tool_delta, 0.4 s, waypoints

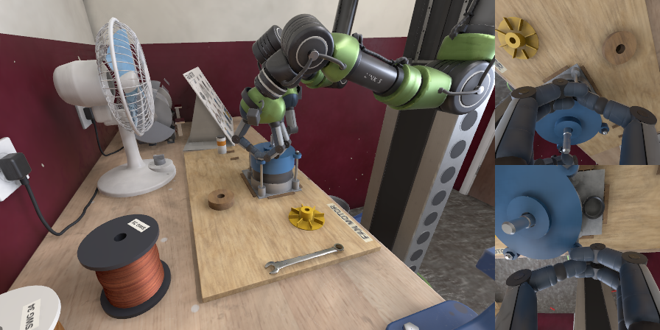R 87 213 577, 2 100 -4, -30 4 95, 0, tips 0 1 121, 12 1 125, -12 0 125. L 21 213 459, -4 100 1, -94 -4 35, 0, tips 0 8 126, 12 2 124, -12 -10 130. Base. Camera 322, -2 44 90, 100 3 0

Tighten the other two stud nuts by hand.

R500496500501504578500t500516488i500486492m500485492 L498505500500494613500t500482486i500508495m500519489 B500500500
